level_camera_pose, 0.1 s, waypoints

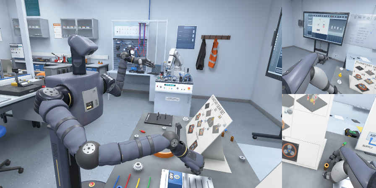R 260 533 646, 15 91 39, 94 0 -35, 18, tips 15 23 125, 15 70 126, 6 43 74, -10 41 66, -22 39 60. L 64 166 1338, 55 60 -58, -83 30 -48, 96, tips 15 12 123, 21 -106 124, 4 -106 125, -13 -107 122, -28 -104 102. Base. Camera 562, 1 28 96, 100 -3 0
R565633411515591539594500465018t500500500i500500500m500500500r500500500l500500500 L516542584555560442417530452096t500500500i500500500m500500500r500500500l500500500 B500500500

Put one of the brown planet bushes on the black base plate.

R565635412515591539594499465018r500500499 L516542585
